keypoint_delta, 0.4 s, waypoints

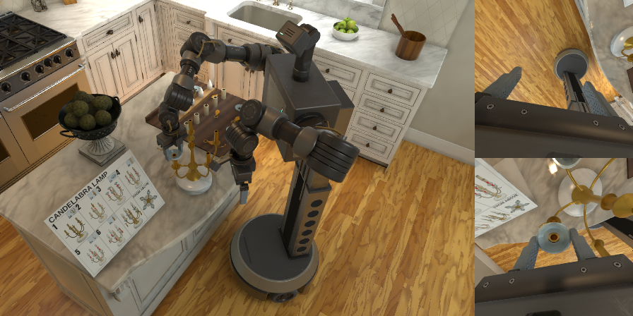R -214 1050 1011, 0 100 0, 68 0 73, 56. L 38 900 732, 0 100 0, -21 0 98, 110. Base. Camera 1341, 3 73 69, 100 -4 0

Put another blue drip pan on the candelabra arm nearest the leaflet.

R500519500505500506494500494 L500500500 B500500500
